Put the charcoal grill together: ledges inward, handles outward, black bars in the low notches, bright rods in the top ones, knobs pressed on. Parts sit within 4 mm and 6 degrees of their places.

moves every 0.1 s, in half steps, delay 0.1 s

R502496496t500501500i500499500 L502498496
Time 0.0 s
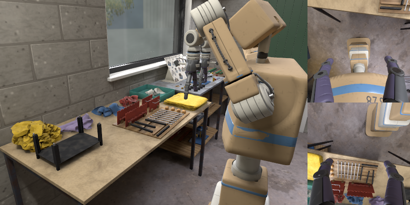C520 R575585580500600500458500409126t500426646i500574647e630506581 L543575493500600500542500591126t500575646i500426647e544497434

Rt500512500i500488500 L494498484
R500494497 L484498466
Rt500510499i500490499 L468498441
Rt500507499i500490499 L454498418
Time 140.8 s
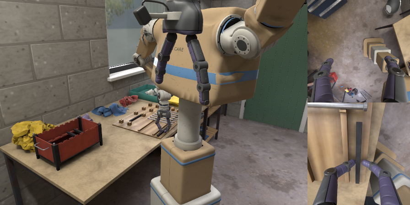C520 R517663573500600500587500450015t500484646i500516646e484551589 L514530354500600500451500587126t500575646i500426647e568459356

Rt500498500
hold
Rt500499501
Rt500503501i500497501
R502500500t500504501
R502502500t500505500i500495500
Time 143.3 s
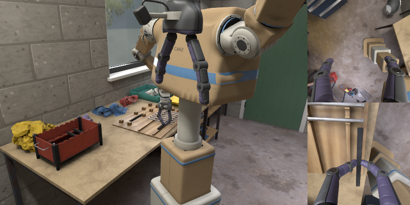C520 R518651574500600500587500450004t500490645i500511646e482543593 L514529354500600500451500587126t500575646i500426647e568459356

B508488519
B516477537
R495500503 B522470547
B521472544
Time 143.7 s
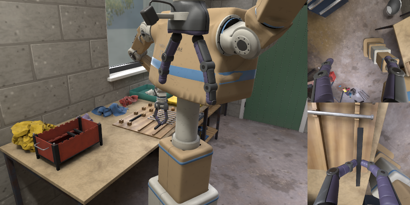C520 R505651575499600500590501456004t500490645i500511646e463543591 L518530355500600500445500584126t500575646i500426647e569459363

B513481529
hold
hold
hold
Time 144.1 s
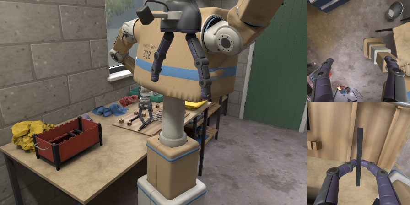C520 R489652576500600500593500463004t500490645i500511646e452544589 L515529358501600500440501580126t500575646i500426647e571459367

hold
hold
Rt500535475i500449454
hold
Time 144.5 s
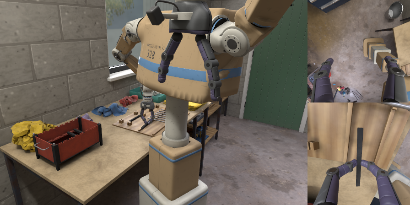C520 R490651576500600500593500463004t500490645i500511646e452543589 L517529358500600500440500580126t500575646i500426647e570459367

hold
hold
hold
R486476499500494500500
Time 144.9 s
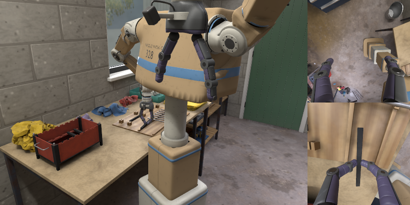C520 R490651576500600500593500462004t500490645i500511646e452543589 L517529358500600500440500580126t500575646i500426647e570459367

R462458498500488500500
R431452496500478500500
R408458494500470500500
R393458488500464500500
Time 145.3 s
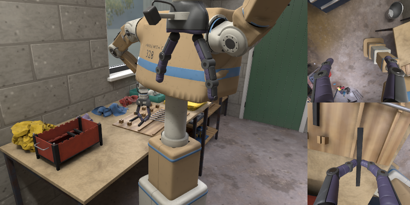C520 R480644575500600500596500473004t500490645i500511646e443531590 L517529358500600500440500580126t500575646i500426647e570459367

R394458484500464500500
R394458480500464500500
R395458476500464500500
R398456469498464499500
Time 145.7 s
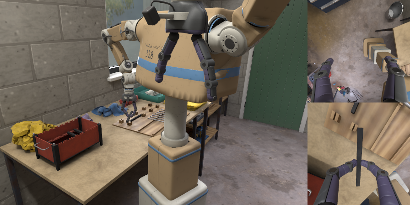C520 R458636572500600500600500499004t500490645i500511646e437514590 L517529358500600500440500580126t500575646i500426647e570459367

R402456464498464499500
R405458458500464500500
R402460453502464501500
R405470446502464501500
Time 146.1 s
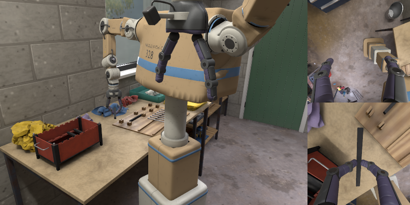C520 R437628564500600499597500524004t500490645i500511646e436507589 L517529358500600500440500580126t500575646i500426647e570459367

R410482439500464500500
R413490431500464500500
R413494427500464500500
R419496423502466501500
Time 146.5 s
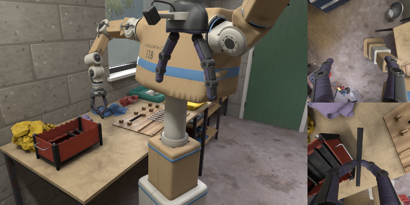C520 R417625551500600499588500548004t500490645i500511646e431517585 L517529358500600500440500580126t500575646i500426647e570459367

R425498417502466501500
R433496409502464501500t500535476i500449453
R438496407500464500500e454558415
R439496403500464500500e453542406
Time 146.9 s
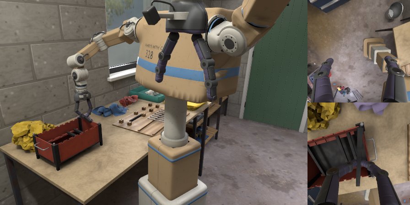C520 R401625533501600500573499569004t500490645i500511646e423532571 L516529358500600500440500580126t500575646i500426647e570459367

R443500409501466503500e454526403
R460514433501474503500e469520421
R476524458501484503500
R491520484
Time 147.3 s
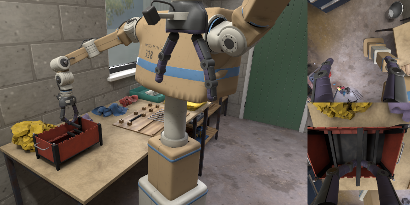C520 R390628517501600500556499583004t500490645i500511646e417536555 L516530358500600500440500580126t500575646i500426647e570459367

R498506495499498502500
hold
R504496501
hold
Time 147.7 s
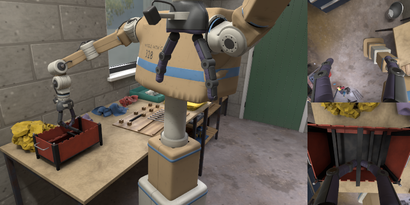C520 R389630515501600500555499584004t500490645i500511646e416537554 L517529358500600500440500580126t500575646i500426647e571459367

hold
R502494501
hold
hold
